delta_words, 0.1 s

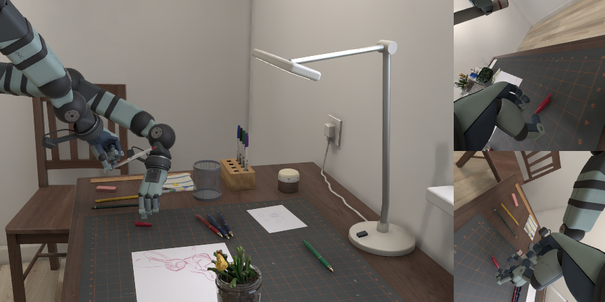R -262 407 1095, 40 91 -9, 10 6 99, 0, tips 15 31 89, 16 44 91, 5 38 53, -9 36 47. L -189 533 1111, -2 100 2, 12 -1 99, 16, tips 14 -19 90, 14 -60 91, 5 -36 62, -9 -33 55. Camera 563, 0 31 95, 100 -1 0

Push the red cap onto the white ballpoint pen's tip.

R right 0t502511494i502488492m500500500r500500500 L left 4 down 5 near 1 tipaway 0 open 1t500500500i500501500m500500500r500500500
